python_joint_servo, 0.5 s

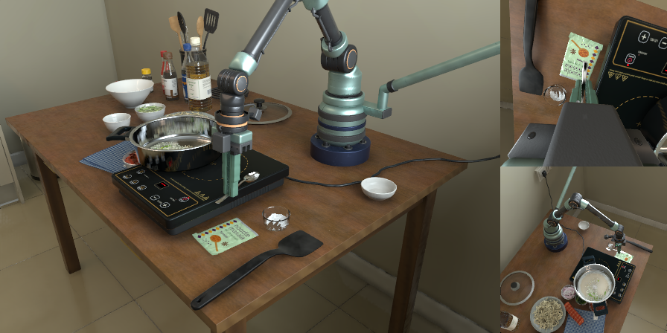R joints -9 34 94 46 0, 472 78 96, 10 2 -100, 16 -99 0, 7. Camera 948 721 556, -57 -69 -45, -76 65 -3
arm.servo_j([-0.164, 0.593, 1.647, 0.804, 0.008])
arm.gripper.move(0.007)

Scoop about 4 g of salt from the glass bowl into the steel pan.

arm.servo_j([0.065, 0.512, 1.595, 0.927, 0.002])
arm.gripper.move(0.000)
